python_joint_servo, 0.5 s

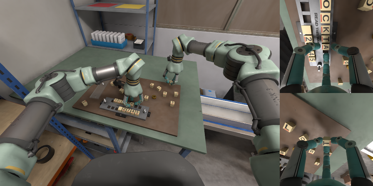R joints 99 24 -112 54 -102 95 -70, 648 -239 973, 0 0 -100, -36 -93 0, 18, tips 0 -18 147, 17 11 147, -10 7 147. L joints 82 12 -82 90 -143 122 45, 506 9 957, 4 5 -100, 98 17 5, 29, tips 0 23 147, 23 -14 147, -15 -9 146. Torso joints 389. Base. Head -3 45. Camera 110 -6 1426, 70 -4 -71, -6 -100 0
right.servo_j([1.719, 0.415, -1.951, 0.948, -1.780, 1.666, -1.222])
right.gripper.move(0.018)
right.move_thumb(0.000, -0.018, 0.147)
right.move_index(0.017, 0.011, 0.147)
right.move_middle(-0.010, 0.007, 0.147)
left.servo_j([1.438, 0.205, -1.432, 1.575, -2.493, 2.136, 0.783])
left.gripper.move(0.029)
left.move_thumb(0.000, 0.023, 0.147)
left.move_index(0.023, -0.014, 0.147)
left.move_middle(-0.015, -0.009, 0.146)
torso.move(0.389)
base.move(0.000, 0.000, 0.000)
head.move(-0.060, 0.782)

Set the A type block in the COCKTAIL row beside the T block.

right.servo_j([1.724, 0.322, -1.827, 1.289, -1.905, 1.713, 0.008])
right.gripper.move(0.003)
right.move_thumb(0.000, -0.014, 0.145)
right.move_index(0.013, 0.007, 0.144)
right.move_middle(-0.009, 0.006, 0.146)
left.servo_j([1.469, 0.418, -1.385, 1.675, -2.453, 2.171, 0.812])
left.gripper.move(0.039)
left.move_thumb(0.000, 0.028, 0.147)
left.move_index(0.024, -0.014, 0.147)
left.move_middle(-0.024, -0.014, 0.147)
